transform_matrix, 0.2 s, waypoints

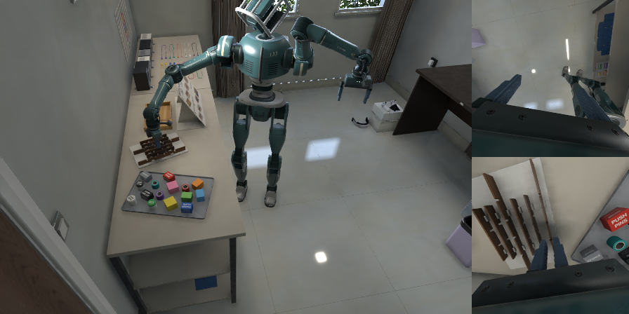R 514 -502 916, -1 -1 -100, 75 66 -1, 13. L 314 475 1216, 0 0 -100, 0 -100 0, 110. Base. Camera 1645 190 1984, -72 -16 -68, -21 98 0
right matrix: -0.663 0.748 -0.007 0.514 0.748 0.663 -0.010 -0.502 -0.003 -0.012 -1.000 0.916; gripper: 0.013
left matrix: 1.000 0.000 0.000 0.314 0.000 -1.000 0.000 0.475 0.000 0.000 -1.000 1.216; gripper: 0.110
base: 0.000 0.000 0.000

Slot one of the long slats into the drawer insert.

right matrix: -0.664 0.748 -0.007 0.514 0.748 0.664 -0.011 -0.502 -0.004 -0.012 -1.000 0.918
left matrix: 1.000 0.000 -0.001 0.313 0.000 -1.000 0.000 0.475 -0.001 0.000 -1.000 1.216
